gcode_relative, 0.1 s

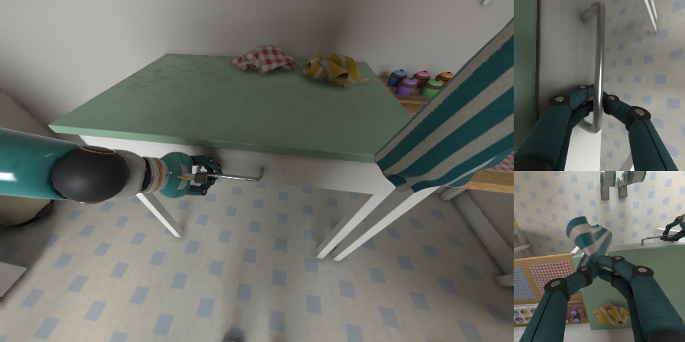R 389 -180 1084, 0 -2 -100, 6 100 -2, 0, tips 0 -6 144, 12 6 144, -12 5 146. L 445 161 710, 63 -35 -69, -74 1 -68, 0, tips 0 3 144, 12 -5 147, -12 -3 144. Base. Head 9 49. Camera 186 12 1041, 65 10 -75, 15 -99 0

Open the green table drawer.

T2 G91 G1 X-3.1 Y-0.3 Z-0.1
T2 M100 (thumb) 0.0 -1.4 -0.1
